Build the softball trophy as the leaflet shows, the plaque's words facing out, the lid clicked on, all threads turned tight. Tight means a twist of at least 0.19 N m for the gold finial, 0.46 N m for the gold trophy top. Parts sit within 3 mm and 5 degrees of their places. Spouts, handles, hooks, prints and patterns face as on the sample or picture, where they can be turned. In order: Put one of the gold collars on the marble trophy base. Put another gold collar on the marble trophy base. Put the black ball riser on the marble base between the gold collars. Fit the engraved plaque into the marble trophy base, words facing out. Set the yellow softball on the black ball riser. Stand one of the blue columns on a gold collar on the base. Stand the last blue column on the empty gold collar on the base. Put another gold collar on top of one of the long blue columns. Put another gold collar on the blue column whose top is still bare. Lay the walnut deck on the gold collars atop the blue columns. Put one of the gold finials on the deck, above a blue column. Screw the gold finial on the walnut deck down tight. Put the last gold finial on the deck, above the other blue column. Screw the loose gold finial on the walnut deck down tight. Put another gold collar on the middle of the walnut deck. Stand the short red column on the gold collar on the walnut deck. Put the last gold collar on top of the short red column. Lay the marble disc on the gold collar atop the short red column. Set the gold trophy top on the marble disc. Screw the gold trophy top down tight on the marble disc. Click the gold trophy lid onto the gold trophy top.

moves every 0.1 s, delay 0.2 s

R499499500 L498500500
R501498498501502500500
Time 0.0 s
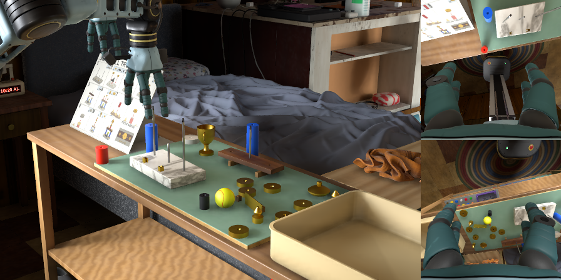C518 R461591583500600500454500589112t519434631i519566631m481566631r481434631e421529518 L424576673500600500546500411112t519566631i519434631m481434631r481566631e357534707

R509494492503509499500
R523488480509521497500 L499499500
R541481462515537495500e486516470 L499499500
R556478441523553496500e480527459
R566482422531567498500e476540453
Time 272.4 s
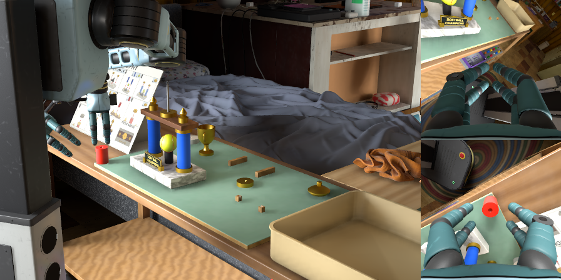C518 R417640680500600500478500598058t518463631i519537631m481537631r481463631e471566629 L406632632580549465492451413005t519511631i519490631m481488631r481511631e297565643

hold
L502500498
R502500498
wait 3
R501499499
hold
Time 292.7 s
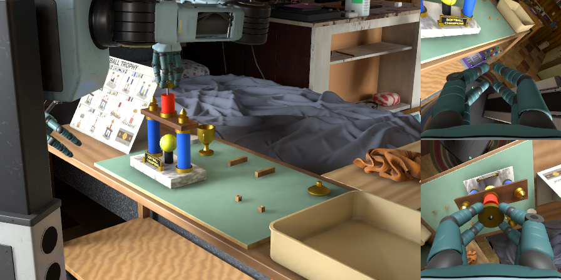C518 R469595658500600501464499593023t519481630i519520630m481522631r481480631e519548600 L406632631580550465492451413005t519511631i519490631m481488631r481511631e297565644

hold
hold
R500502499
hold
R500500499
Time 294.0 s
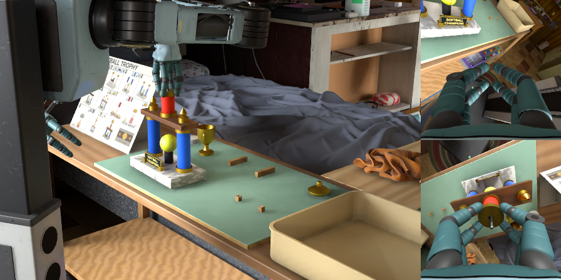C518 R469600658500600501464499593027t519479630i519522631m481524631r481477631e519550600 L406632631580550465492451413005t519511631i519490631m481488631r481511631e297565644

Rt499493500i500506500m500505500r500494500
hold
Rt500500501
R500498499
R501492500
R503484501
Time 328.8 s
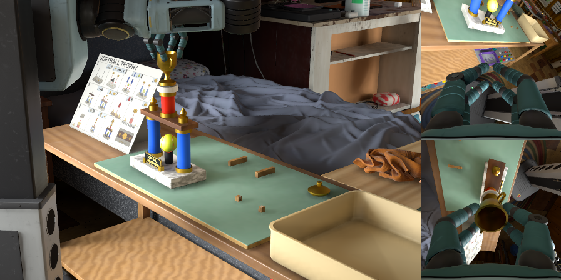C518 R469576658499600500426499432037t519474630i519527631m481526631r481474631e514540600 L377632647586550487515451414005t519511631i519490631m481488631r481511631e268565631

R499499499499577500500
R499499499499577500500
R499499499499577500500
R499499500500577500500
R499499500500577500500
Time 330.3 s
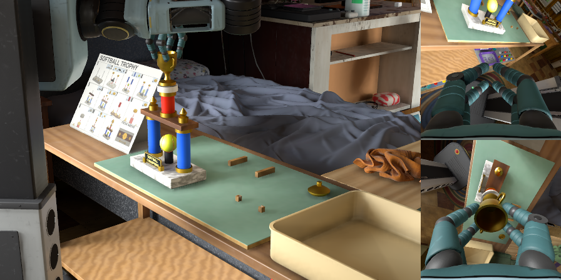C518 R469576658500600500563500578036t519474630i519527631m481526630r481474631e514540600 L377632647586550487515451414005t519511631i519490631m481488631r481511631e268565631

R500498500500577500500
R500498500500577500500
R500498500500573500500
R499499500500555500500
hold
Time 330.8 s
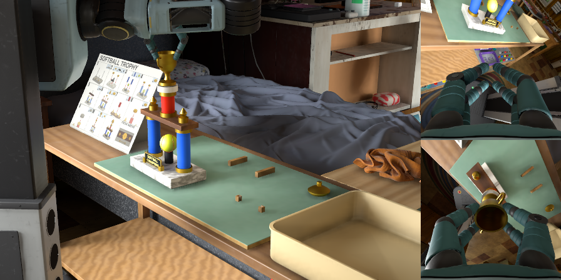C518 R469576658500600500599500489036t519474630i519527631m481526630r481474631e514540600 L377632647586550487515451414005t519511631i519490631m481488631r481511631e268565631

hold
hold
hold
hold
Rt500511497i500481494m500482494r500519494
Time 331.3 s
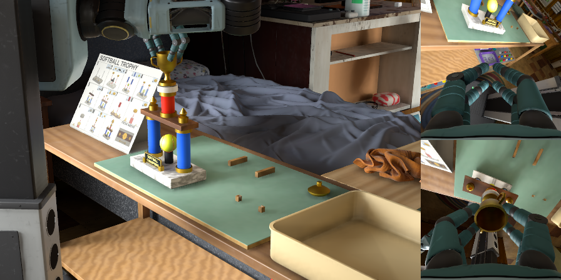C518 R468576658500600500583500444036t519474630i519527631m481526630r481474631e514541601 L377632647586550487515451414005t519511631i519490631m481488631r481511631e268565631

Rt500504500i500493499m500494499r500507499
Rt500499500i500501500m500501500r500499500
R500498499t500497500i500503500m500503500r500497500
Rt500495500i500504500m500504500r500495500
R500499499t500491500i500508500m500508500r500490500
Ri500508500m500509500r500490500
Rt500495501i500505500r500494500
Ri500501500m500502500r500498500
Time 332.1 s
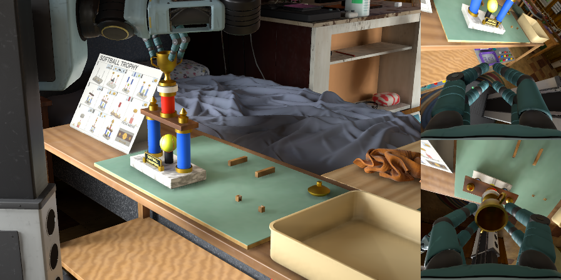C518 R468576658500600500583500444047t519469630i519532631m481531631r481469631e514540600 L377632647586550487515451414005t519511631i519490631m481488631r481511631e268565631

hold
R500498499
R500492499
R500486499500499500500
R500486499500491500500
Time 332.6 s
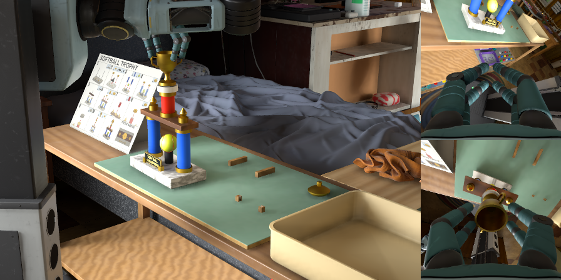C518 R468576658500600500583500444057t519464631i519536631m481537631r481463631e514540600 L377632647586550487515451414005t519511631i519490631m481488631r481511631e268565631

R499491499500480500500
R499496499500461500500
R500498499501445500500
R500499499501433500500
R500499498501428500500
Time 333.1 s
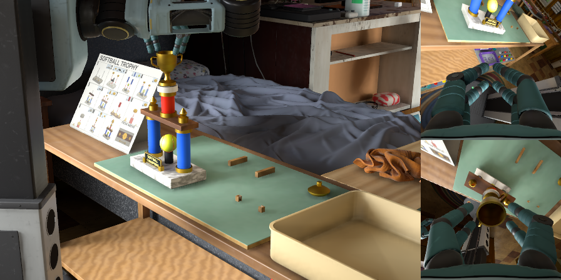C518 R468572658500600500594500465057t519464631i519536631m481537631r481463631e514541602 L377632647586550487515451414005t519511631i519490631m481488631r481511631e268565631

R500500498500426500500
R499500499500425500500
R499500499500425500500
R500500499501425500500
R500499499501425500500
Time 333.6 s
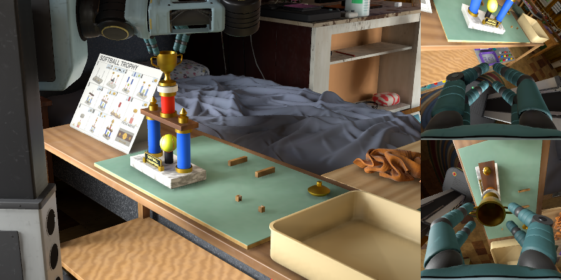C518 R468572658500600500584500555057t519464631i519536631m481537631r481463631e514541602 L377632647586550487515451414005t519511631i519490631m481488631r481511631e268565631

R500499499501425500500
R499499499500424500500
R499500499500424500500
R500500499500424500500
R500500499500425500500
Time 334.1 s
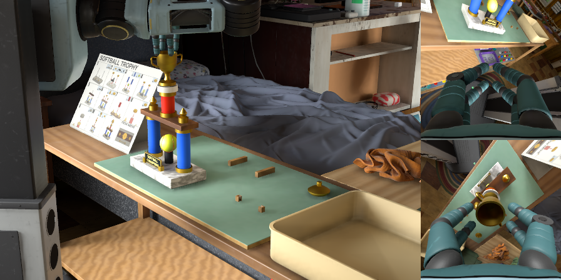C518 R468572658499600500501500600057t519464631i519536631m481537631r481463631e514541602 L377632647586550487515451414005t519511631i519490631m481488631r481511631e268565631

R500499499501425500500
R500499498501425500500
R500500498501425500500e500498499
R500500498500424500500
R499500499500424500500
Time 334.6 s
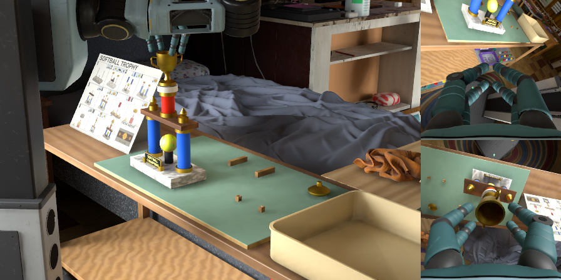C518 R469572658499600500417499556057t519464631i519536631m481537631r481463631e514541602 L377632647586550487515451414005t519511631i519490631m481488631r481511631e268565631

R499499499501424500500
R499499499501425500500
R500499499501425500500
R500500499501425500500e500499501
R500500499501425500500
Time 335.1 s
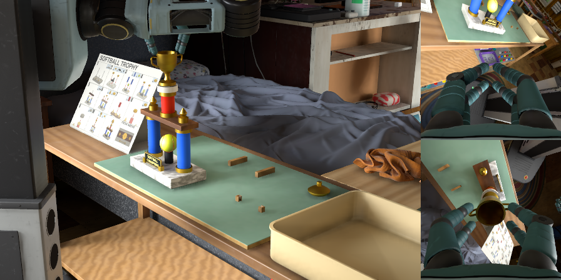C518 R468572658499600500408499462057t519464631i519536631m481537631r481463631e514541602 L377632647586550487515451414005t519511631i519490631m481488631r481511631e268565631

R500500499501425500500
R499500498501424500500
R499499498501424500500
R499499499501426500500
R500499499501437500500
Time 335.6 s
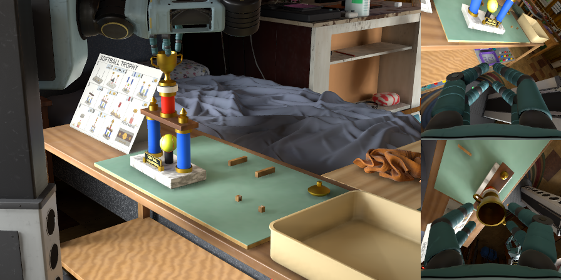C518 R468572658499600500481499402057t519464631i519536631m481537631r481463631e514541602 L377632647586550487515451414005t519511631i519490631m481488631r481511631e268565631

R500501499501451500500
R500508499501469500500
R500514498
R500513498500493500500
hold
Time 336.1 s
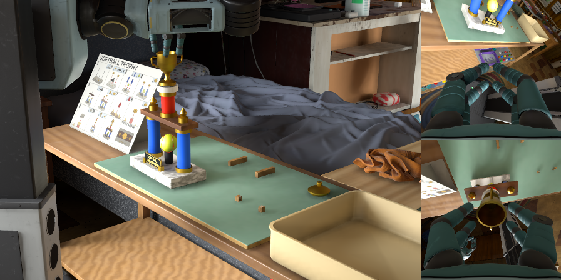C518 R469573658499600500549500413057t519464631i519536631m481537631r481463631e514541602 L377632647586550487515451414005t519511631i519490631m481488631r481511631e268565631

R499503499
hold
hold
hold
Rt500505500i500495500m500495500r500505500
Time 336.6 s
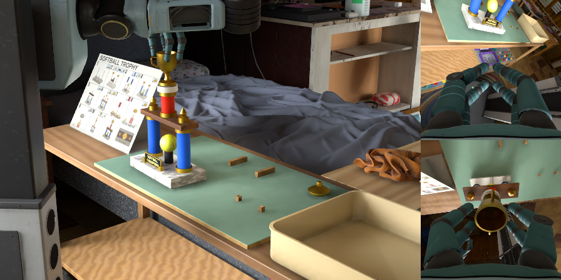C518 R468576658499600500553500415057t519464631i519536631m481537631r481463631e514540600 L377632647586550487515451414005t519511631i519490631m481488631r481511631e268565631

hold
Rt500505500i500495500m500495500r500505500
Rt500505500i500495500m500495500r500505500
Rt500505500i500495500m500495500r500505500
Rt500505500i500495500m500495500r500505500
Rt500506500i500495500m500500501r500505500
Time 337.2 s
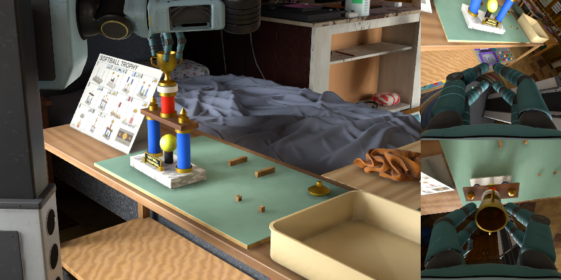C518 R468576658499600500552500415046t519469631i519531631m481532631r481468631e514540600 L377632647586550487515451414005t519511631i519490631m481488631r481511631e268565631

Rt500501500i500501500m500501500r500505500
Rt500502500i500498500m500498500r500502500
Rt500508497i500487497m500486497r500510497
Rt500514495i500477493m500477493r500519494
Rt500513496i500479494m500479494r500518494
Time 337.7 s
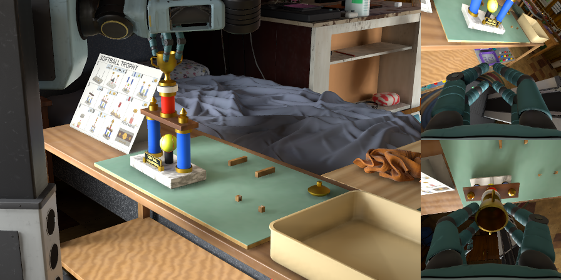C518 R468576658499600500552500415040t519473632i519530631m481530631r481473631e514540600 L377632647586550487515451414005t519511631i519490631m481488631r481511631e268565631

R500499499500504500500r500517495
R500499499500522499500m500481495
R500499499500543499500
R500499499500560499500
R500499499500569500500t499513496i500480494m500480494r500518494
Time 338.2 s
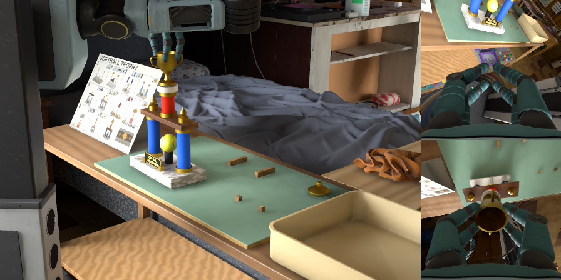C518 R468576658499600499544500410036t519475631i519527631m481528631r481475631e514540600 L377632647586550487515451414005t519511631i519490631m481488631r481511631e268565631

R500499499500573500500t499515496i500478493m500477493r500521493
R499499499499575500500t499516495i500475491m500475491r500523491
R499499499499575500500t499517495i500474491m500473491r500524491
R499499499499575500500
R499499499499575500500
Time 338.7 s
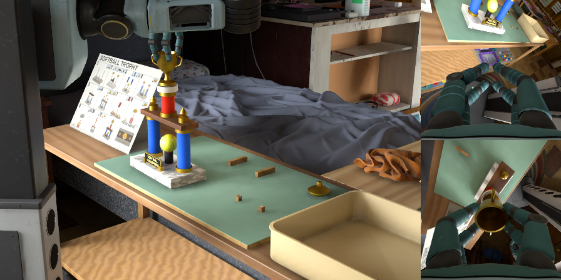C518 R469576658499600500457499410036t519475631i519527631m481528631r481475630e514539600 L377632647586550487515451414005t519511631i519490631m481488631r481511631e268565631

R499499499500575500500
R499499499499575500500
R499499499499575500500
R499499499499575500500
R499499499499575500500
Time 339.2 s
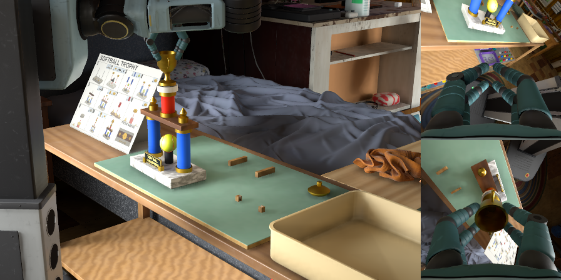C518 R469576658499600500401499485035t519475631i519526631m481527631r481475630e514539599 L377632647586550487515451414005t519511631i519490631m481488631r481511631e268565631

R499498500500574500500
R499498500500574500500
R499498500500575500500
R499499500499575500500
R499499500499575500500
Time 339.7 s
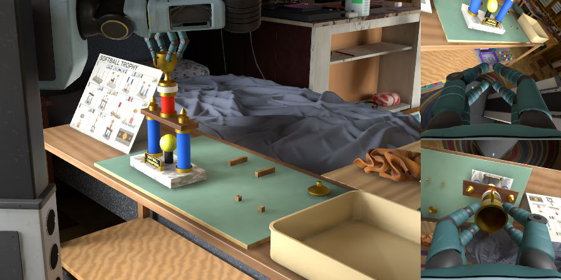C518 R469576658499600500432499573035t519475631i519526631m481527631r481475630e514539599 L377632647586550487515451414005t519511631i519490631m481488631r481511631e268565631

R499498500499575500500
R499498500500575500500
R499498500500575500500
R499498500500575500500
R499498500500575500500
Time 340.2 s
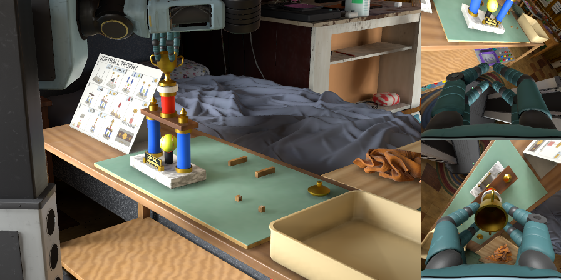C518 R469576658500600500523500597035t519475631i519526631m481527631r481475630e514540600 L377632647586550487515451414005t519511631i519490631m481488631r481511631e268565631

R499498500500575500500
R499498499500575500500
R499498499500575500500
R499498499500575500500
R500498499500575500500
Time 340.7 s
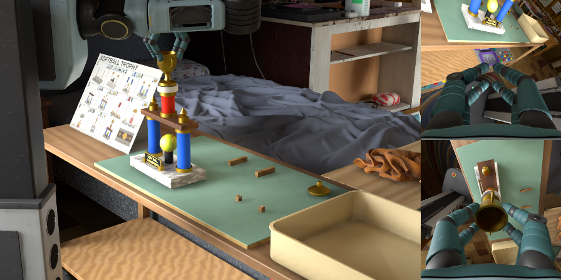C518 R469576658500600500594500535035t519475631i519526631m481527631r481475630e514540600 L377632647586550487515451414005t519511631i519490631m481488631r481511631e268565631

R500498499500571500500
R500498499500553500500
R500498499500532500500
hold
Rt499511497i500482494m500482494r500516495
